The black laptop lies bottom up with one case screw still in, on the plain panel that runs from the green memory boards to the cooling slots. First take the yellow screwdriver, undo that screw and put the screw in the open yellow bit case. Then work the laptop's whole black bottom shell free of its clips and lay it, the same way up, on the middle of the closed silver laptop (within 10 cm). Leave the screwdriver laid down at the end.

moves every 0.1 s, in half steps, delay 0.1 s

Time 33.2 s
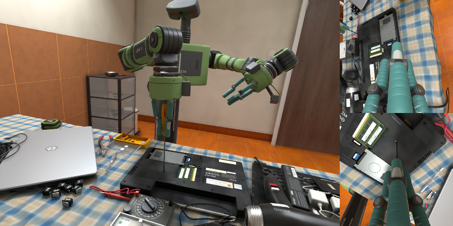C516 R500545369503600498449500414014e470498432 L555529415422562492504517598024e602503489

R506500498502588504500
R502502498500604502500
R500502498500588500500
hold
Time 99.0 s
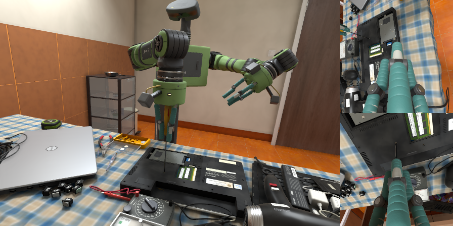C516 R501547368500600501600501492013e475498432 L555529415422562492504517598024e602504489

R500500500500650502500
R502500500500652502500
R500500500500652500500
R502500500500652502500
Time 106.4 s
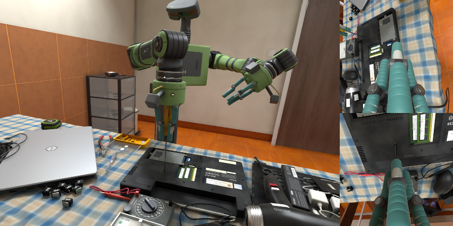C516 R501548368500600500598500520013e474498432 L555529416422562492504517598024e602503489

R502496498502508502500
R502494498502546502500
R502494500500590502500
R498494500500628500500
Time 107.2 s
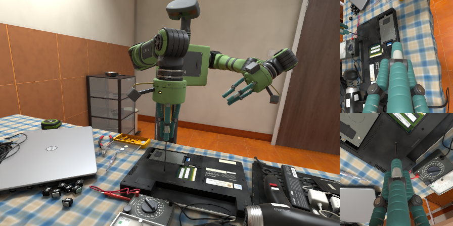C516 R501547368500600501579501439013e475498432 L555529415422562492504517598024e602503489

R500500502500654502500
R502500502500654502500e498500502
R502500502500654502500
R502500502498654502500
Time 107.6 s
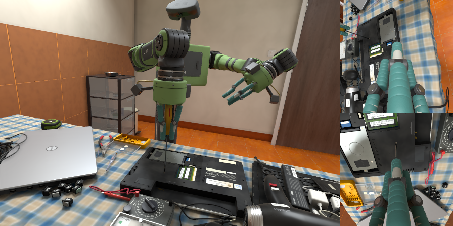C516 R501547368499600501510501401013e475499432 L555529415422562492504517598024e602503489

R500500498500654502500
R500500498500652500500
R498500500500652500500
R502500500498652502500
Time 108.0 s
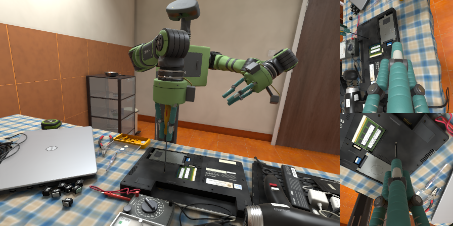C516 R501547368500600501427501431013e476499432 L555529415422562492504517598024e602504489

R500500500500654502500
R500500498500654502500
R500500498500654502500
R500500498500654502500e504498502
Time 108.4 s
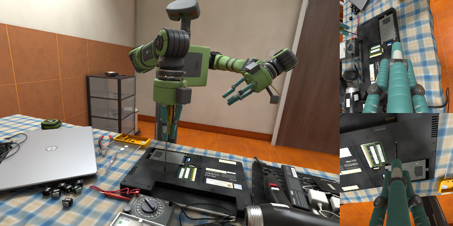C516 R501547368500600501400500496013e476500432 L555529415422562492504517598024e602504489

R500500500498654502500
R500500500498654502500
R500500500498652502500
R498500500500652500500
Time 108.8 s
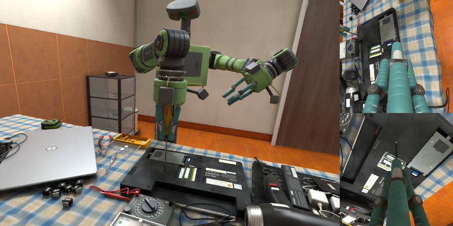C516 R501547368499600501429499570013e476500432 L555529415422562492504517598024e602504489

R498500500500652500500
R500500500500654502500
R500500500500654502500
R500500500500654502500e504500500
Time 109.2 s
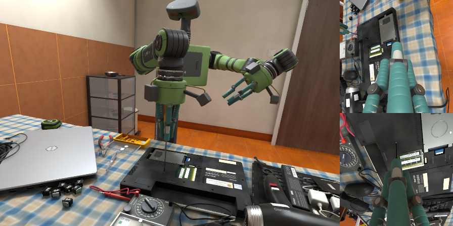C516 R501547368500600501502499600013e477501432 L555529415422562492504517598024e602504489

R498500500500646502500
R500500500500608502500
R498500500500564500500
hold
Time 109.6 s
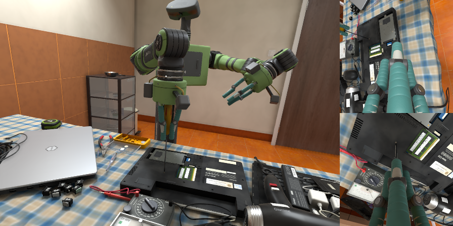C516 R501547368499600501568500574013e478501432 L555529415422562492504517598024e602503489

hold
hold
hold
R500502500
R498504500
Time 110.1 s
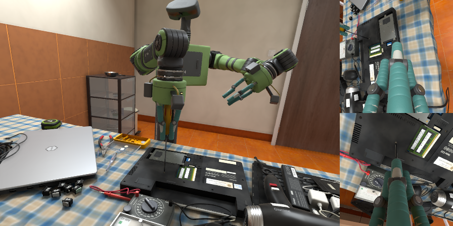C516 R501547368500600501572500569013e477501432 L555529415422562492504517598024e602503489

R498510500
R496514500500492500500
R498514500500456500500
R500512500500412500500
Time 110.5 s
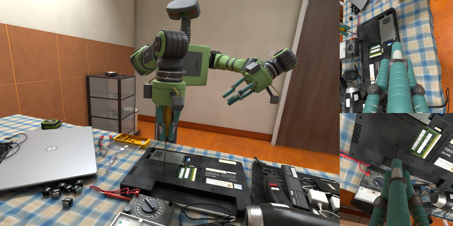C516 R501548368500600501571500570013e477502432 L555529415422562492504517598024e602503489

R500512500500374500500
R502512498502354500500
R500512500502348500500
R500512500502346500500e494496500
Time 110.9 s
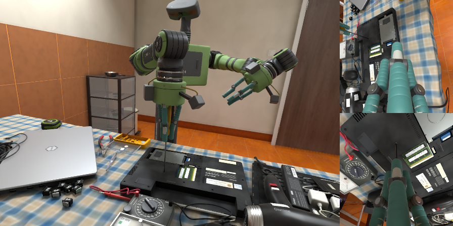C516 R501548368500600500517500599013e477502432 L555529416422562492504517598024e602503489

R500512500502346500500
R498512500502346498500
R498512500502346498500
R498512500502346498500
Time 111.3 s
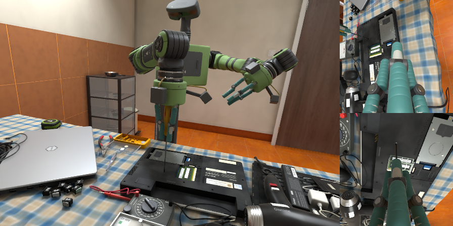C516 R501548368500600500440500580013e476501432 L555529416422562492504517598024e602503489

R500512500502346500500
R500512500502346500500
R500512500502346500500
R498512500502346500500
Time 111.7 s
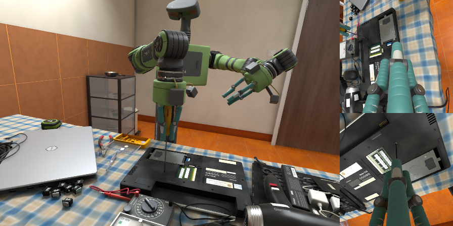C516 R501548368500600500401500512013e475501432 L555529416422562492504517598024e602503489

R498512500502346500500
R498512500502346500500e494494500
R498512500502346500500
R498512500502346500500
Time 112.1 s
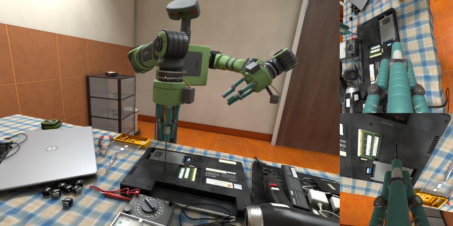C516 R501548368500600500423500436013e475500432 L555529416422562492504517598024e602503489

R498512500502346500500
R498512498502346500500
R498512498502346500500
R498512498502346500500
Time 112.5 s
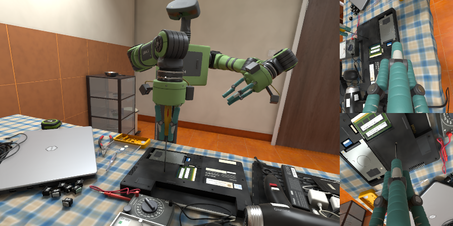C516 R501548369500600500494500400013e474499432 L555529416422562492504517598024e602503489

R498512500500346500500
R498512500500344500500
R498512498502344500500
R498512498502346500500
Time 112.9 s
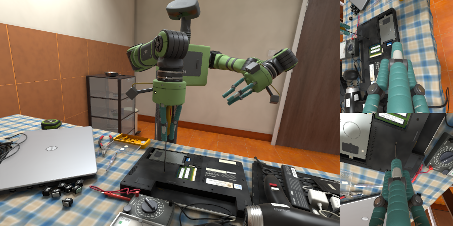C516 R501548369499600500568500427013e474499432 L555529416422562492504517598024e602503489

R498512498502346500500
R498512498502354500500
R498512498502390500500
hold
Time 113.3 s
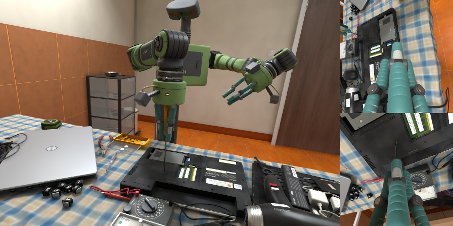C516 R501548368499600500600501498013e474499432 L555529416422562492504517598024e602503489

R498512498502472500500
hold
hold
hold
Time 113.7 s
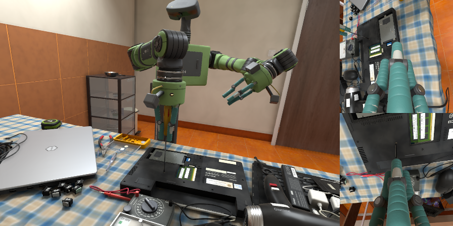C516 R501548368500600500599500517013e474499432 L555529416422562492504517598024e602503489

hold
R500510498
R500506498
R500504498
R502500498
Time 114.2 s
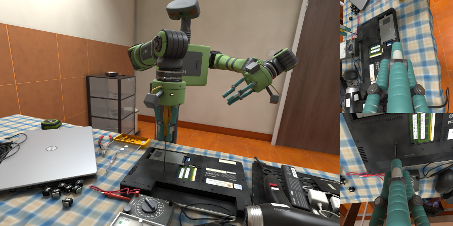C516 R501548368500600501599500517013e475498432 L555529416422562492504517598024e602503489

hold
R502498500
R500496500
R500494500
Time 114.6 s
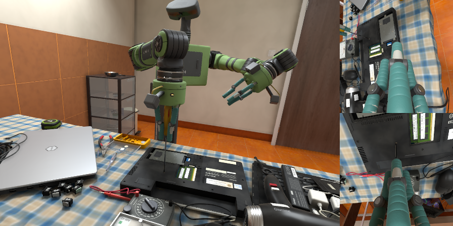C516 R501548368499600501599501517013e475498432 L555529415422562492504517598024e602503489

hold
hold
hold
hold
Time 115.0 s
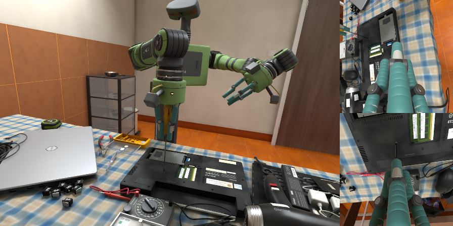C516 R501547368499600501599500517013e475498432 L555529415422562492504517598024e602503489

R500500500500546500500e496494500
R500500502498590500500
R500500502498632502500
R500500500500646502500
R500500502500652502500
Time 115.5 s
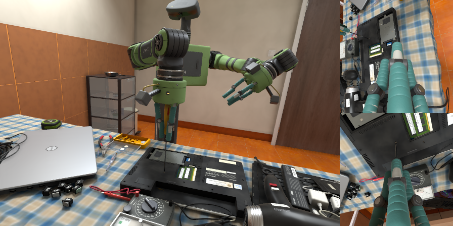C516 R501547368500600500598501483013e474498432 L555529415422562492504517598024e602503489

R500500502500652500500
R502500500500652502500
R498500500500652500500
R502500500500654502500
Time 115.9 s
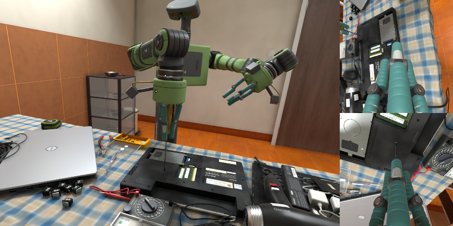C516 R501547368499600501556501417013e474498432 L555529415422562492504517598024e602503489

R502500500500654502500e500500502
R502500500500654502500
R502500498500652502500
R500500500500652500500
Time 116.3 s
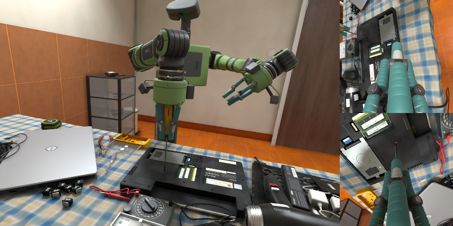C516 R501547368499600501478501403013e475499432 L555529415422562492504517598024e602504489

R502500500500652502500
R500500502498654502500
R500500500498654502500
R500500500498654502500
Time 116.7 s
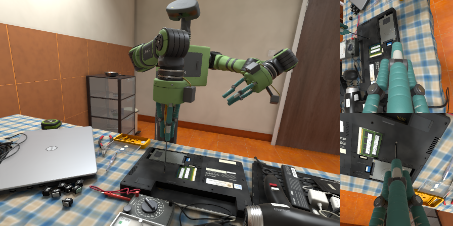C516 R501547368499600501414500449013e476499432 L555529415422562492504517598024e602504489

R498500498500654500500
R500500498500654500500e504496500
R500500498500654502500
R500500498500652502500
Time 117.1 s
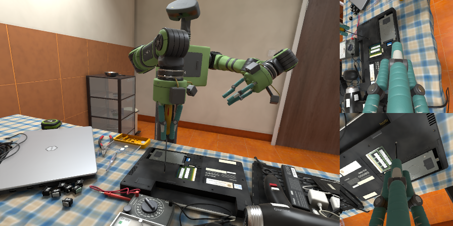C516 R501547368500600501408499538013e476500432 L555529415422562492504517598024e602503489

R500500498500652502500
R500500502498652502500
R500500502498654502500
R498500502498654502500
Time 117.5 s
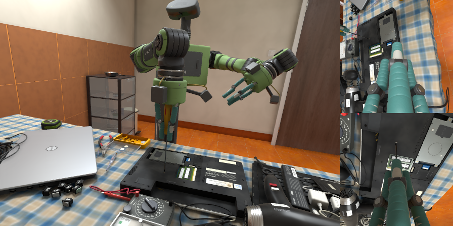C516 R501547368500600501455499589013e477500432 L555529415422562492504517598024e602503489

R496500500500654500500
R498500500500654500500
R500502500500646502500e502496500
R502500500500608502500
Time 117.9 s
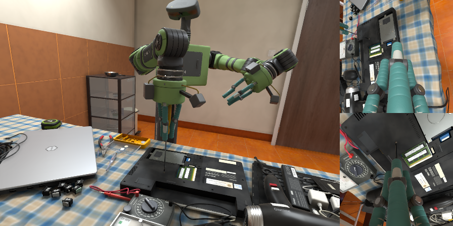C516 R501547368500600501534500594013e477501432 L555529415422562492504517598024e602503489

R500500500
R500498500500526500500
hold
hold
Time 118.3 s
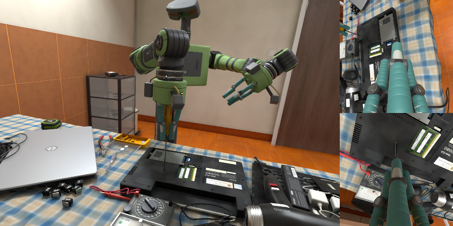C516 R501547368499600501573500568013e477501432 L555529415422562492504517598024e602503489

hold
R500502500
R500504500
R500510500
R500514500500492500500
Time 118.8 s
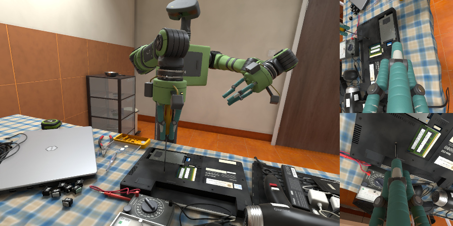C516 R501547368499600501574500568013e477501432 L555529415422562492504517598024e602503489

R500512500500454500500
R498510500500410498500
R498510498502372498500
R498510498502354498500
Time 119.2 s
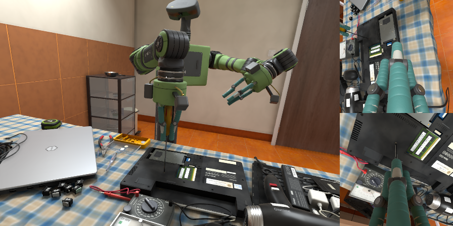C516 R501548368499600500561500579013e477501432 L555529416422562492504517598024e602503489

R500510498502346498500
R502510500500344500500
R502510500500342500500
R500510500500342498500
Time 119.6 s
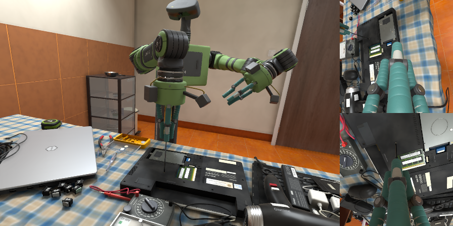C516 R501548368500600501487499599013e477501432 L555529416422562492504517598024e602503489

R498510498502344498500
R498510498502344498500
R500510500502344500500
R502510498502344500500
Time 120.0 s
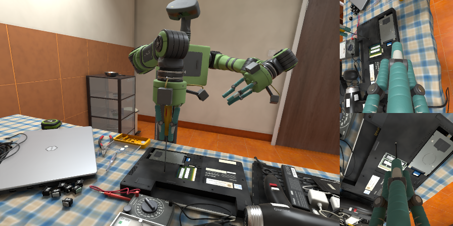C516 R501548368500600500413500549013e476501432 L555529416422562492504517598024e602503489

R502510500502344500500e494494502
R498510500502344498500
R498510500502342498500
R498510500502342498500
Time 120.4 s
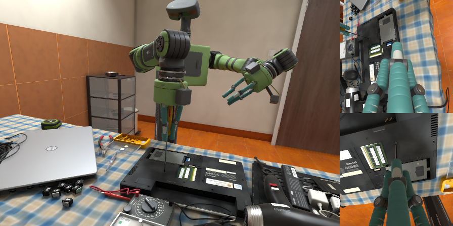C516 R501548368499600500402499479013e476500432 L555529416422562492504517598024e602503489

R498510500502344498500
R498510498502352498500
R498510498502390498500
R500510498502434500500
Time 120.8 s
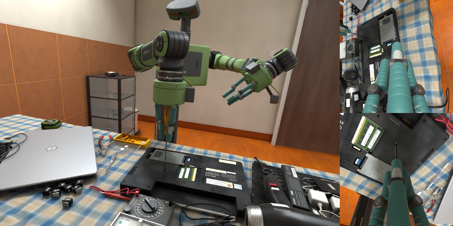C516 R501548368499600500449500414013e475499432 L555529416422562492504517598024e602503489

hold
hold
hold
hold
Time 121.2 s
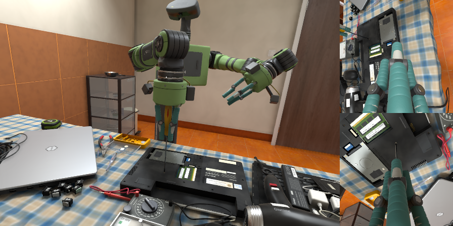C516 R501548368499600501475500403013e475499432 L555529416422562492504517598024e602503489

R500508500
R500504500
R500502498
R500500498
R500498498
R500496500
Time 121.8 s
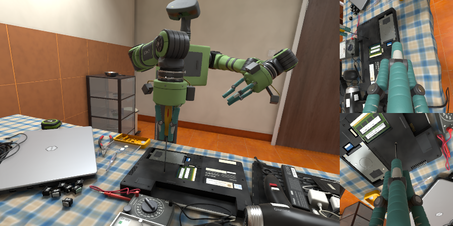C516 R501548368499600501475501403013e476499432 L555529415422562492504517598024e602504489

R500494500
R500492500
R500492500
R500492500
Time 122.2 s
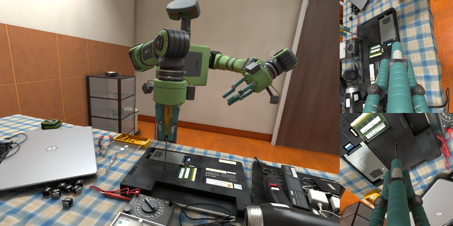C516 R501547368499600501475501403013e476498432 L555529415422562492504517598024e602503489

hold
hold
hold
hold
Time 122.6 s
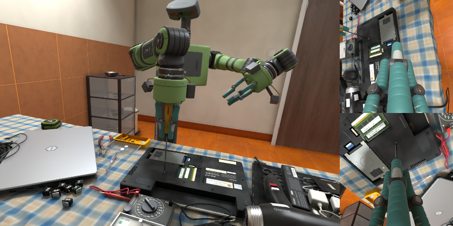C516 R501546368499600501475501403013e476498432 L555529415422562492504517598024e602503489

R500498500
R500496500
R500492502
R498488504
R496482510
R491478518500502500500
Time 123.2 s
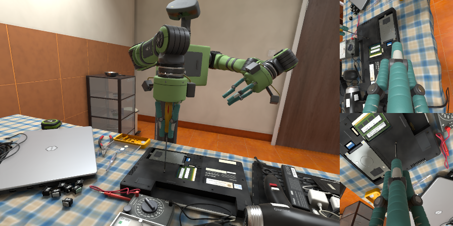C516 R501545368499600501475501403013e476498432 L555529415422562492504517598024e602503489

R485476529500506500500
R476478541500512500500
R464480555500520498500
R456484566500526498500e393518520
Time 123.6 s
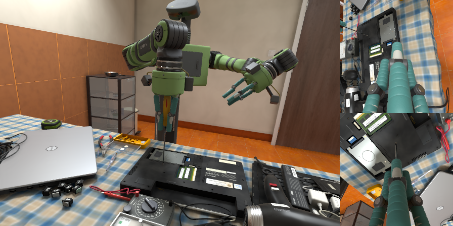C516 R499542372499600501473500404013e468499432 L555529415422562492504517598024e602503489

R449490578500534498500e385514528
R447494584500540500500e385504536
R445500590502544500500e390500540
R445500592502546500500
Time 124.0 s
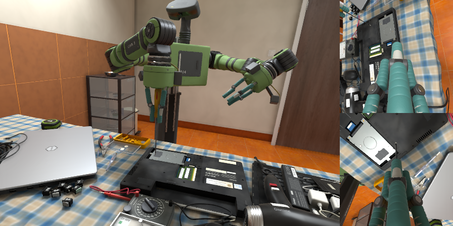C516 R492540383500600499458499409013e451501436 L555529415422562492504517598024e602503489

R445502590504548500500
R443502590502548498500
R443502590502548498500
R443502590500548498500
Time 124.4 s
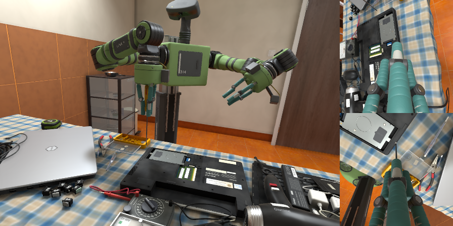C516 R484540397500600500437500422013e435501443 L555529415422562492504517598024e602503489

R447502586502546500500
R449504584502544500500
R453508576502538500500
R457514570500532500500
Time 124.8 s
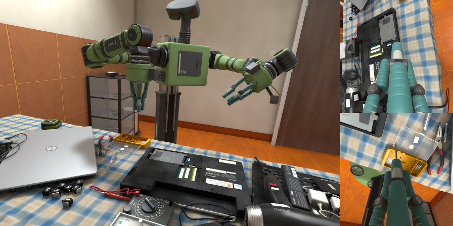C516 R475540410500600499420500440013e423500453 L555529415422562492504517598024e602503489

R464522561500522498500
R472526549500514500500
R479528535502508500500
R485526525
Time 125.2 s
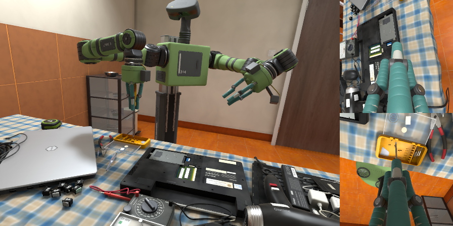C516 R469543420500600499412500452013e414496463 L555529415422562492504517598024e602503489

R489520516
R494514512
R496508506
hold
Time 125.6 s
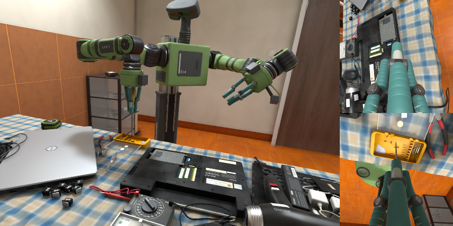C516 R467546424500600500411500454013e412495466 L555529415422562492504517598024e602503489

hold
hold
hold
R502508502
R502516502
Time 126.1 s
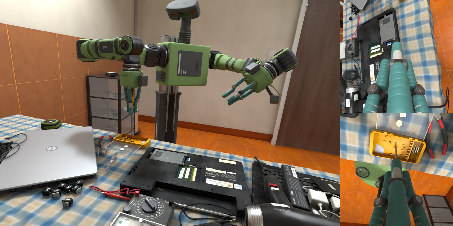C516 R467547424500600500411500454013e411495466 L555529415422562492504517598024e602503489

R502526502
R502530500
R500526500
R500520500
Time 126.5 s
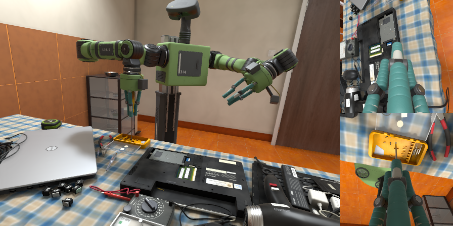C516 R467551424500600500411500454013e411495466 L555529415422562492504517598024e602503489

R496512502
R492508504
R490506504
R488506504
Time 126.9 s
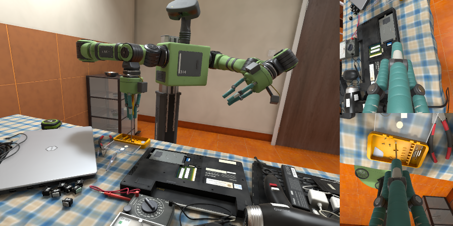C516 R467553425500600500411500454013e411495467 L555529415422562492504517598024e602503489

R486506503
R486506503
R488500504
R488494506
